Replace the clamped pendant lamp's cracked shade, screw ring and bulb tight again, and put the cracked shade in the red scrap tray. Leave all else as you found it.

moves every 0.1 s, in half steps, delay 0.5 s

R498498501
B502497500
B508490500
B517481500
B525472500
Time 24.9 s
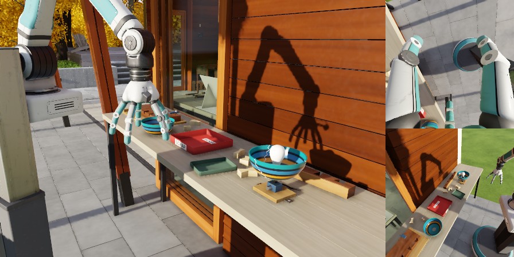C516 R466572468500600500419500558158t500410647i585472647m553573647r447573647l415472647e397444503

B532464499
B538457499
B541453499
B542452500
B542452500
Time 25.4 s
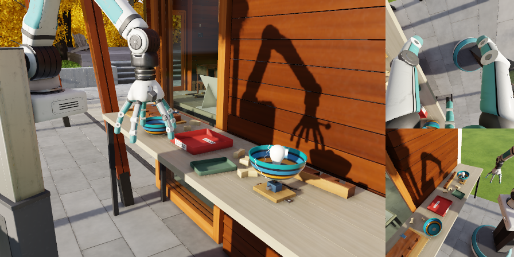C516 R475571469500600500419500559158t500410647i585472647m553573647r447573647l415472647e406444504

B541454500
B537458499
B532464499
B526471500
B518479500
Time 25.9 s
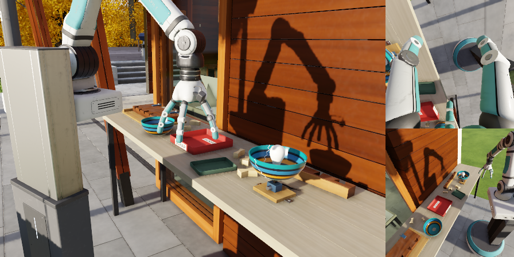C516 R508572471500600500419500559158t500410647i585472647m553573647r447573647l415472647e439444507

B509489500
R495498499
hold
hold
hold
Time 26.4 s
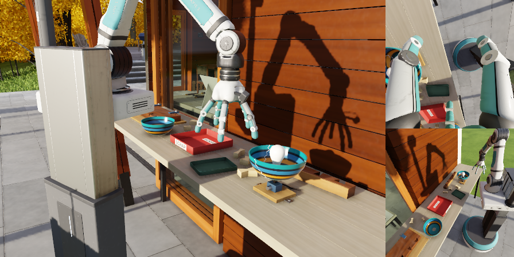C516 R533572474500600500419500559158t500410647i585472647m553573647r447573647l415472647e462443510

hold
hold
hold
hold
R516498512500512500500t500502500i498501500m499499500r501499500l502501500
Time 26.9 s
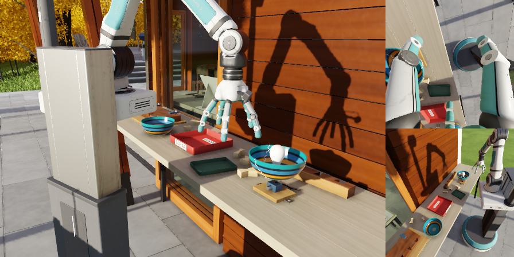C516 R533571474500600500419500559158t500410647i585472647m553573647r447573647l415472647e464444510

R535498524500530500500t500505500i495502500m497496500r503496500l505502500
R543500531500556500500t500508500i492502500m495493500r505493500l507502500
R542500529500578500500t500510500i491503500m494492500r506492500l509503500
R543500526499590498500t500509500i491503500m494492500r506492500l509503500
R541500527500592500500t500507500i491503500m494492500r506492500l510503500
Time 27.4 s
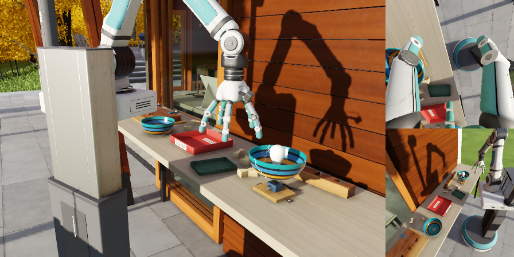C516 R534571474500600500421500561158t500411647i585472647m553572647r447572647l415472647e464444510

R542498529500592500500t500506500i490503500m494492500r506492500l510503500
R542500529500592500500t500506500i490503500m494491500r506491500l510503500
R542500529499592498500t500506500i490503500m494491500r506491500l510503500
R539502528499592498500t500507500i490503500m494491500r506491500l510503500
R539500528502594499500t500508500i490504500m493491500r507491500l510504500
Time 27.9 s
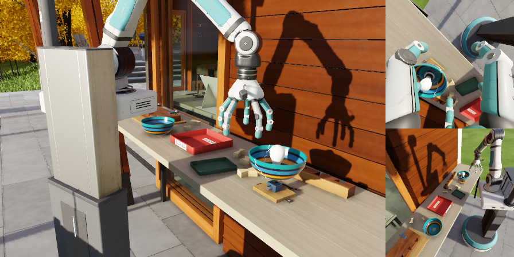C516 R546572482500600500479500598134t500425647i571477647m544560647r456560647l429477647e471447511

R539502528502594499500t500508500i489504500m493491500r507491500l511504500
R541502527500594500500t500508500i490503500m494492500r506492500l510503500
R541504527500594500500t500508500i495501500m497496500r503496500l505501500
R541502527500594500500t500509500i496501500m498497500r502497500l504501500
R539504528499594498500t500505500
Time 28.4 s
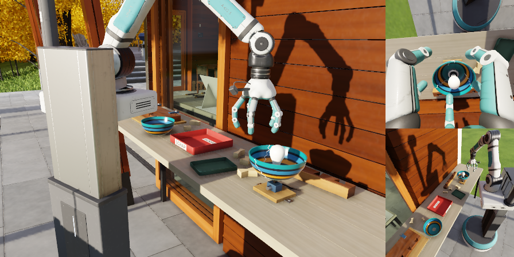C516 R557572489500600500560500580105t500435647i556482647m534547647r466547647l444482647e478450512

R539506528499594498500t500505500
R539506528501594497500t500503499i496501499m498497499r502497499l504501499
R538508526502594499500t500506499i492503498m495493498r505493498l508503498
R538510526500594500500t500502500i501500500m500500499r500500499l499500500
R540518525500590500500m502502500r498502500
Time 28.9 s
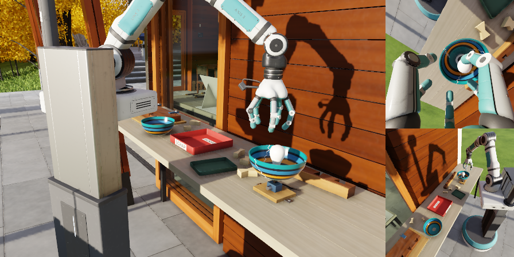C516 R569574497499600500600501506084t500448647i546485647m529540647r471540647l454485647e486455514

R538524526499578498500i504499501
R524528518501548497500m501502501r499502501
R509528508501520497500
R499522503
R498512501
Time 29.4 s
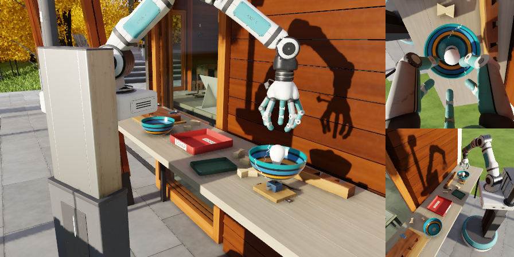C516 R580577504499600500569501428077t500452647i544486647m527537646r473537646l456486647e494462516

R497506499
hold
R496500500
hold
hold
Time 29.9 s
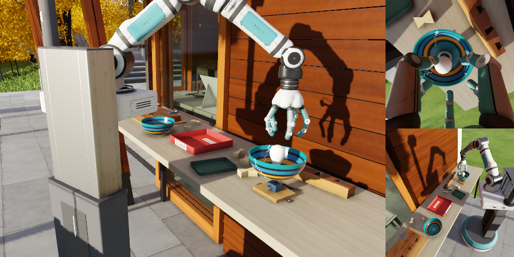C516 R584584506500600500552500414080t500452647i545485647m528539647r472539647l454485647e499466517

R497498499
hold
hold
hold
R495496499
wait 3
R490506499500534500500t500502500i498501500m499498500r501498500l502501500
R481512499500570500500t500503499i496501499m498497499r502497499l504501499
R476514498500590500500t500506499i491503498m495492498r505492498l509503498
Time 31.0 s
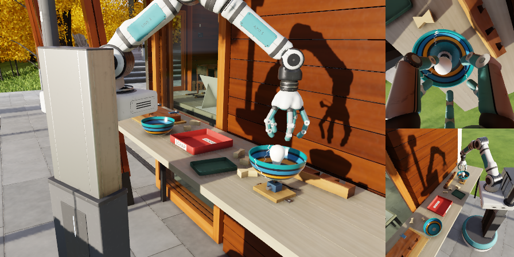C516 R584584506500600500552500414080t500452647i545485647m528539647r472539647l454485647e499466517

R477512497500598500500t500501500i498500500m499499500r501499500l501500500
R482514497500602500500i502499501m501501501r499501501
R486518499500604500500
R491522501500604500500
R496524500500604500500
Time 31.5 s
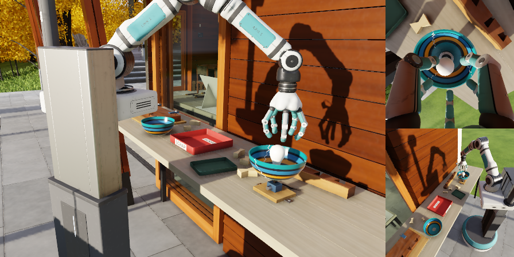C516 R582586506500600500521500402075t500454646i543486646m527537646r473537646l457486646e498465517

R497524499500604500500
R497524499500600500500
R498524501499580498500
R498524501499554498500
R497520502500528500500
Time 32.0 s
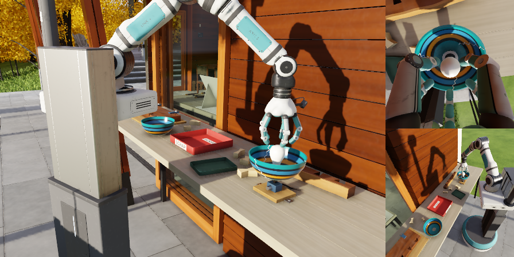C516 R578591506500600500433500426074t500455646i543486647m527536647r473536647l457486647e499466516

R497514499
R497506499
R497502499
hold
hold
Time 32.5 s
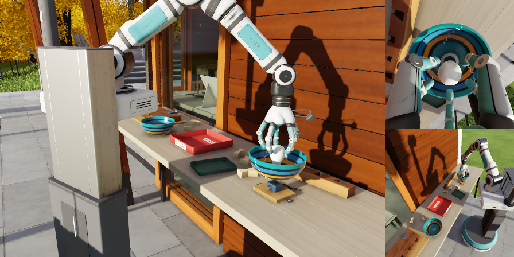C516 R578599506500600500401500488074t500455646i543486647m527536647r473536647l457486647e502470516

hold
R497500499t500503500i496501500m498497500r502497500l503501500
R497502499t500507500i493502500m496494500r504494500l506502500
R499502498t500510500i490503500m494492500r506492500l509503500
R499502498t500510500i489504500m493491500r507491500l511504500
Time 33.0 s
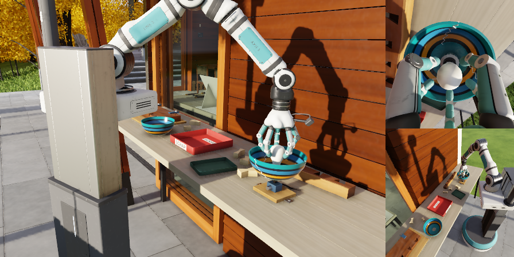C516 R578600505500600500401500489074t500455646i543486647m527536647r473536647l457486647e502470516

R496500498t500510500i489504500m493491500r507491500l511504500
Rt500501500i498501499m499498499r502498499l501501500
Rt500504498i494502497m497495497r504495497l505502497
Rt500509496i488504494m493491494r507490494l512504494
Rt500511495i486505493m492489494r508488493l514504493
Rm493490495r508489495l513504495
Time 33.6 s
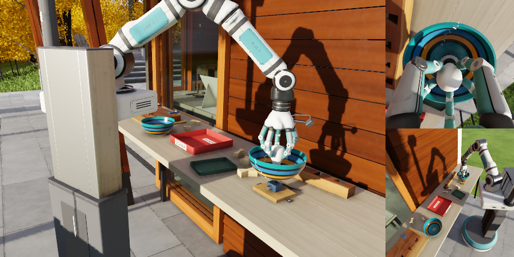C516 R579601505500600500401500489051t500466647i532490647m519527647r480527647l468490647e503471516

Rl513504495
Ri487504495
R496496500500492500500
R496496500500456500500
R496496500500418500500
R496496500500396500500
R496496500500392500500
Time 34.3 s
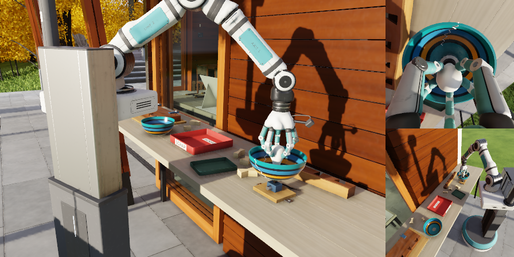C516 R579601505500600500401500489048t500467646i530490646m519525646r481526646l468490646e503471516

R496496500500392500500
R496496500500392500500
R497496502500392500500
R497496502500392500500
R497496502500392500500
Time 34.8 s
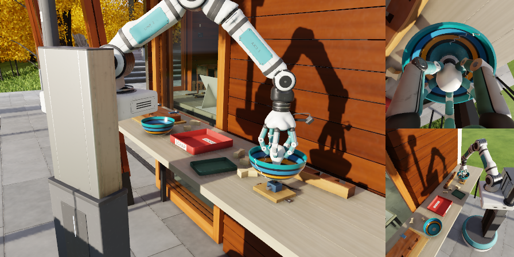C516 R579601505500600500424500435048t500467646i531490646m519525646r481526646l469489646e503471516

R497496502500392500500
R496496500500392500500i486503494l512503495
R496496500501392502500
R497496502501392502500
R495496503500392500500
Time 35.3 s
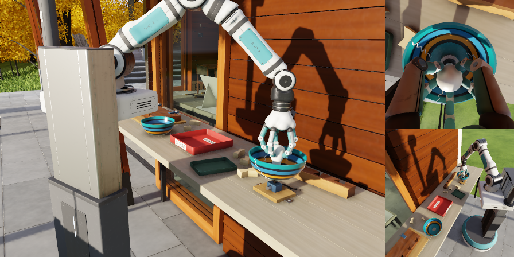C516 R579601505500600500512500401049t500467646i531490646m519525646r482526646l469490646e503471516

R494496501500392500500
R494496501500392500500
R494496501500392500500r507488494l513502495
R494496501500392500500
R494496501501392502500
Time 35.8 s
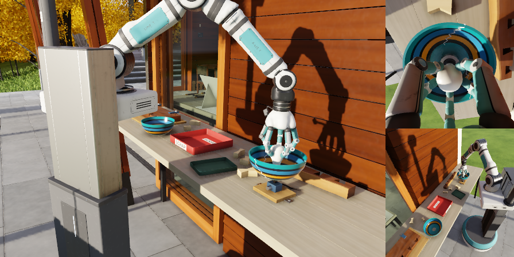C516 R579601505500600500589500455049t500467646i531490646m519526646r481526646l469490646e503471516

R494496501501392502500
R496496500500392500500
R494496501500392500500
R494496501500392500500
R496496500500392500500
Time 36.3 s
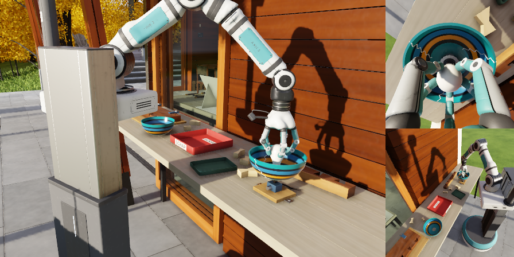C516 R579601506500600500587500550049t500467646i530490646m518526646r481526646l468490646e503471516

R495496499500392500500i487502495m495491496l514504495
R495496499500392500500
R496496500500392500500
R496496500500392500500
R496496500500392500500
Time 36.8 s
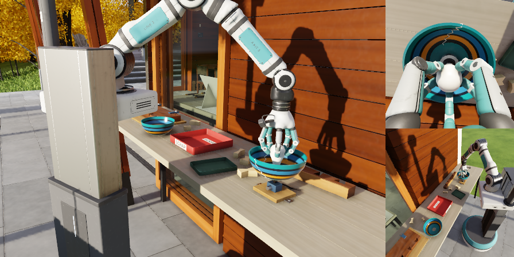C516 R579601506500600500506500600048t500467646i530490646m518526645r480525646l468489646e502471516

R496496500500420500500
R496496500500462500500
hold
hold
Rt500507498i490502497m496494498r505493497l510503497
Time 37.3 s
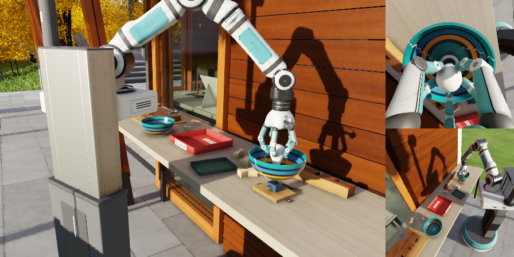C516 R579601505500600500420500560048t500466646i530489646m518525645r481525646l468489646e502471516

R498496501t500502499i497500499m499498499r502498499l503501499
Rt500499500i501500500m500501500r500501500l499500500
hold
R498496501500504500500m500501500r499500500l499500500
R498498501500514500500t500499500i500500499m501501500r499501500
R498498501500548500500t500497500i502499500m502502500r498502500l498499500
R497498499500584500500i502499500
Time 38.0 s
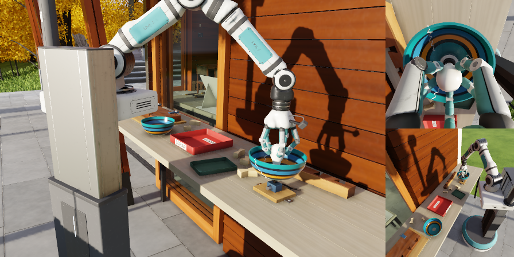C516 R579600505500600500407500537051t500465646i532489646m519526646r480526646l467489646e502471516

R497498499499602498500t500499500i502499500
R497498499499604498500i503500500m501502500r499502500l499500500
R498496501500606500500t500499500m501503500r499502500l498500500
R497496499500606500500r499502500
R497498499500606500500
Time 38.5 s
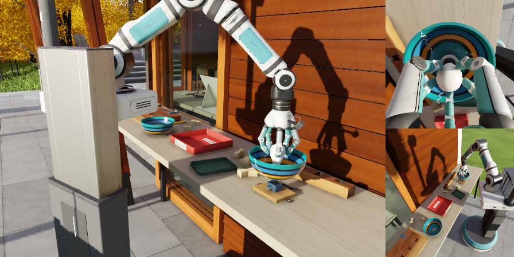C516 R579600505500600500425500566056t500462646i534488646m521528646r479528646l465488646e503471516

R497498499500606500500i501500500m501501500r500501500
R498498501500606500500
R498498501500606500500
R497498499500606500500
R497498499500606500500
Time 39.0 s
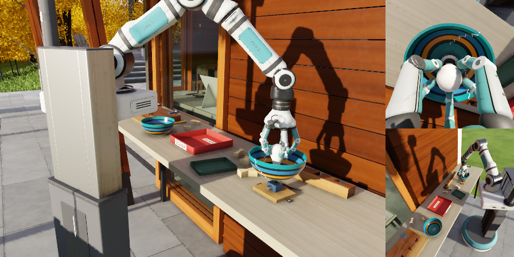C516 R579600505500600500513500599061t500461646i536488646m522531646r477531646l463488646e502470516

R497498499500606500500
R498498501500606500500
R496498500500606500500
R496498500499606498500
R497498499499606498500
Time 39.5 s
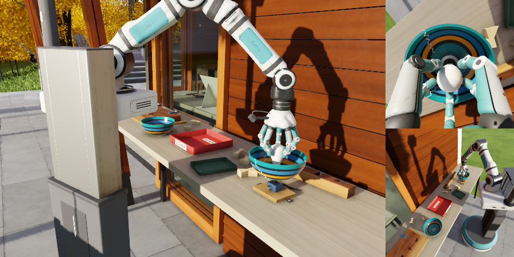C516 R579600505500600500590501544062t500461646i537488646m523532646r477531646l463488646e503471516

R498498501502606499500
R497498499502606499500
R497498499500606500500
R497496499500606500500
R498498501500606500500
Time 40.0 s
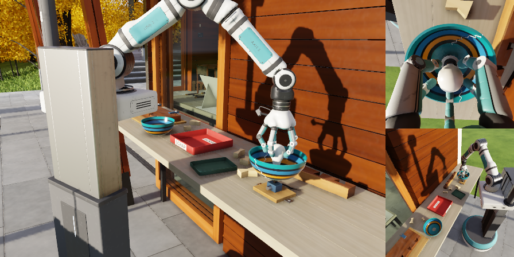C516 R579600505500600500587500450062t500461646i537488646m523532646r477531646l463488646e502471516

R497498499500606500500
R497498499500606500500
R497498499500606500500
R498498501500606500500
R498498501499606498500
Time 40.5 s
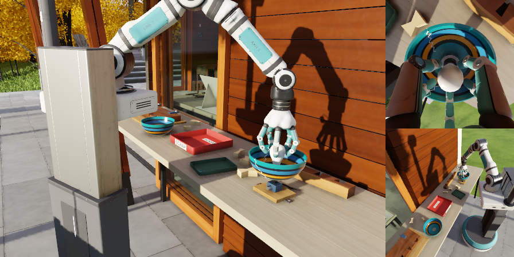C516 R579600505500600500506500400062t500461646i537488646m523532646r477531646l463488646e502471516

R496498500499604498500
R496498500500604500500
R497496499500578500500
R498498501500538500500
R498498501
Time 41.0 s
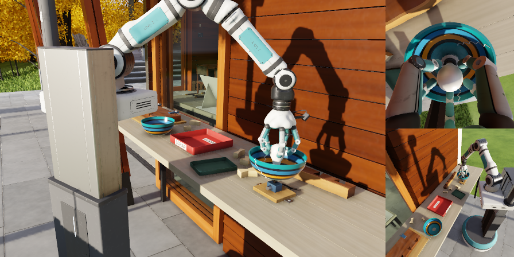C516 R579600505500600500421500439062t500461646i537488646m523532646r477531646l463488646e502471516

hold
hold
Rt500503500i497501500m499498500r502498500l503501500
Rt500506500i494502500m497495500r504495500l506502500
Rt500509500i491503500m495493500r505492500l509503500
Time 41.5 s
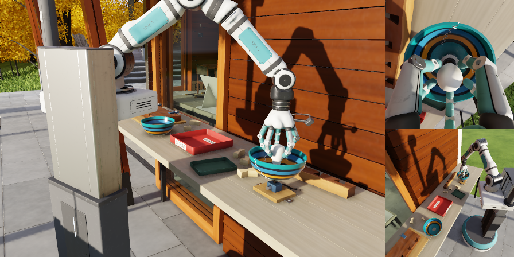C516 R579600506500600500400500490062t500461646i537488646m523532646r477531646l463488646e502471516

Rt500510500i490503500m494491500r506492500l510503500
R496498500500496500500t500501499i497501499m499499499r501498499l502501499
R496498500500494500500t500505497i492502496m496494497r505494496l507502496
R496500500500468500500t500509495i486504493m493490494r508489493l513504493
R497496499500428500500t500510496
R497494499500402500500
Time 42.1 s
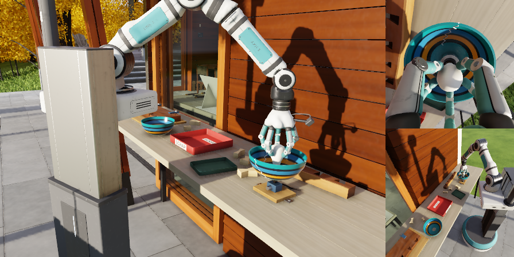C516 R579600505500600500401500490050t500467647i532490647m520527647r481527647l469490647e502470516

R497494499500396500500r507491495
R497492499500394500500
R497492499500394500500
R496492500500394500500
R497492502500394500500
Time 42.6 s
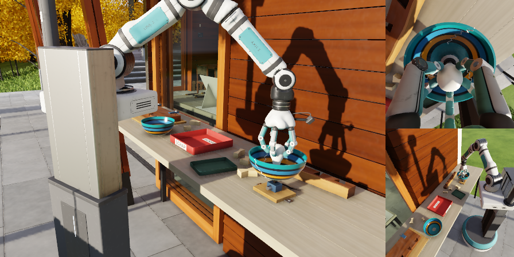C516 R579600505500600500415500447049t500467646i532490646m519526646r481526646l470490646e502470516

R497492502500394500500
R496492500500394500500
R496492500500394500500
R496492500500394500500
R496492500500394500500
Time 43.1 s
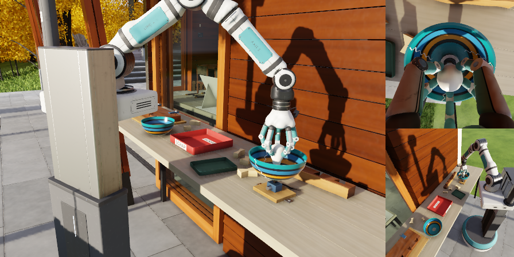C516 R579600505500600500497500400049t500467646i532490646m519527646r481526646l470490646e502470516

R496492500500394500500
R497492502500394500500
R497492502500394500500
R496492500500394500500t500508497i486502494m494489495r508489495l512503495
R496492500500394500500
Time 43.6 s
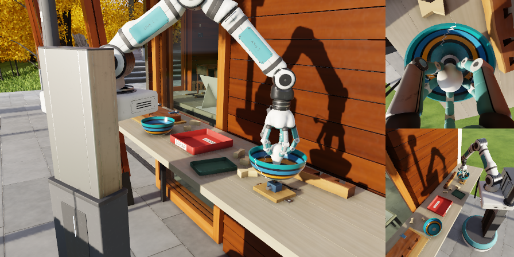C516 R579600505500600500581500442049t500468646i532491646m519527646r481527646l470490646e502470516

R497492502500394500500
R496492500498394501500
R496492500500394500500
R496492500500394500500
R496492500500394500500
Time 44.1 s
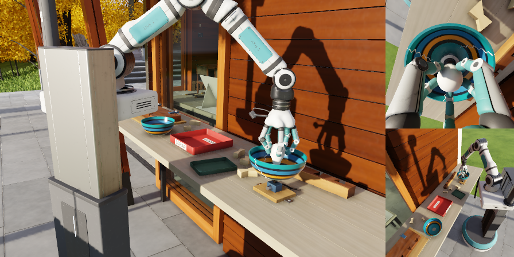C516 R579600505500600500594500535049t500468646i531491646m519527646r481526646l469490646e502470516

R496492500500394500500
R496492500500394500500
R496492500500394500500
R496492500500394500500
R496492500500394500500
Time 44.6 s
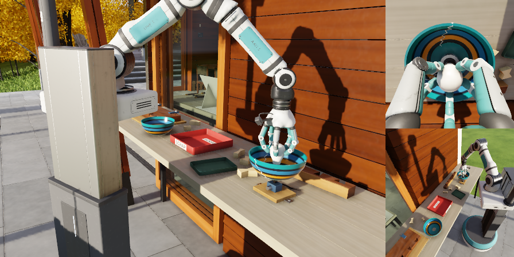C516 R579600505500600500523500597049t500467646i531490646m519527645r481526646l469490646e502470516

R496492500500394500500
R496492500500406500500
R496492500500446500500
R497492499500482500500t500509496m495490496r508491495l512505495
hold
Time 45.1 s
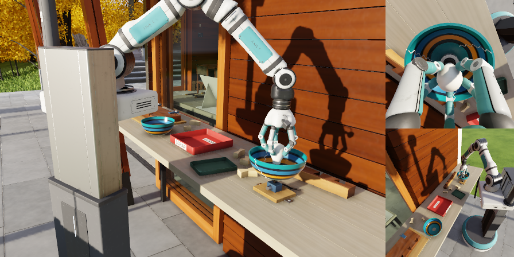C516 R579600505500600500432500573049t500467646i531490646m519526645r481526646l469489646e502470516

hold
R496494500t500506498i491502497m496494498r505494497l508503497
R496496500t500501499i498501499m499499499r501498499l502501499
Rt500499500i501500500m500501500r499500500l499500500
Rr499501500
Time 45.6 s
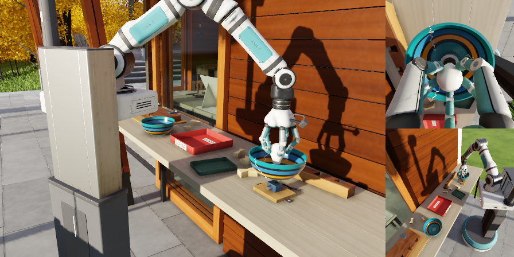C516 R579600505500600500407500537049t500467646i531489646m519526645r481526646l469490646e502470516

R497498499500504500500m500501500l499500500
R497498499500514500500t500499500i501500500m501501500r499501500
R497498499500548500500t500497500i503499500m502502500r498502500l497499500
R497498499500584500500t500497500
R497498499500602500500r499502500
R497498499500606500500m501502500r499502500l498499500
R497498499500606500500i501500500r499502500
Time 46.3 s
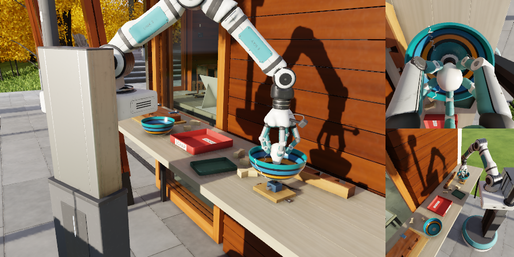C516 R579599505500600500409500541053t500464646i533489646m520528646r480527646l467489646e502470516

R498498501500606500500
R498498501500606500500t500499500i501500500m501501500
R496498500500606500500m500501500r499501500
R496498500500606500500m500501500l499500500
R497498499500606500500m500501500
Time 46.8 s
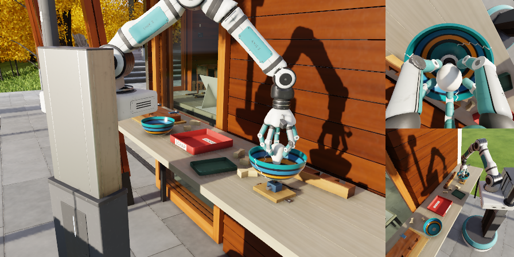C516 R579600505500600500474500597059t500462646i536488646m522530646r478530646l464488646e502470516

R498498501500606500500
R498498501500606500500
R497496499500606500500m500500501
R497496499500606500500
R497498499500606500500
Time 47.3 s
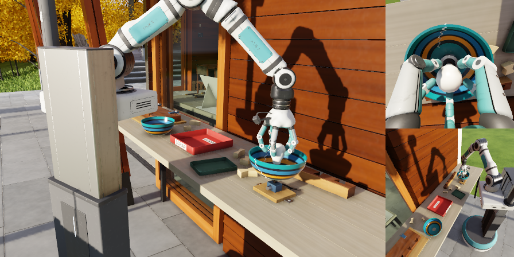C516 R579600505500600500566500575062t500461646i537488646m523531646r477531646l463488646e502470516

R497498499500606500500
R497498499500606500500r500500501
R498498501500606500500
R498498501500606500500
R497498499500606500500
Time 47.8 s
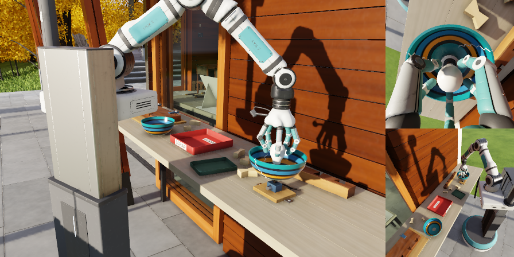C516 R579599505500600500599500487062t500461646i537488646m523532647r477531646l463488646e502470516

R497498499500606500500
R497498499500606500500
R497498499499604498500
R496498500499604498500
R497496502500606500500
